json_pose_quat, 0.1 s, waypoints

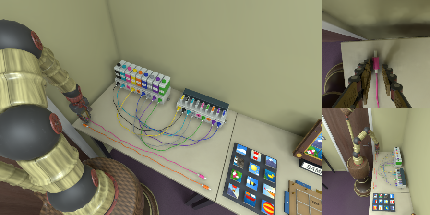R 352 403 845, 0 9 -100, 100 -2 0, 24. Base. Camera 60 -253 1708, 54 25 -80, 44 -90 2
{"arm": {"position": [0.352, 0.403, 0.845], "rotation": [0.034, -0.713, -0.700, -0.033], "gripper": 0.024}, "base": [0.000, 0.000, 0.000]}

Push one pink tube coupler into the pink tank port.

{"arm": {"position": [0.352, 0.402, 0.844], "rotation": [0.035, -0.710, -0.702, -0.030], "gripper": 0.000}}
